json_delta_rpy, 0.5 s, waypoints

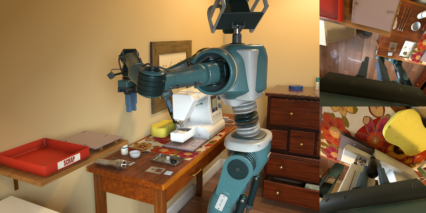R 511 -295 950, -29 -15 -95, 67 -74 -9, 25. L 357 329 1098, 0 0 -100, -1 -100 0, 23. Base. Camera -393 1389 1382, 49 -85 -21, -87 -50 -2

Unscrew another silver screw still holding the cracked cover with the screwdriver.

{"right": {"position": {"x": -0.6, "y": -1.2, "z": -3.3}, "rotation": {"roll": -0.2, "pitch": 0.1, "yaw": 0.2}, "grip": 0.00}, "left": {"position": {"x": -0.2, "y": -0.3, "z": 0.1}}}
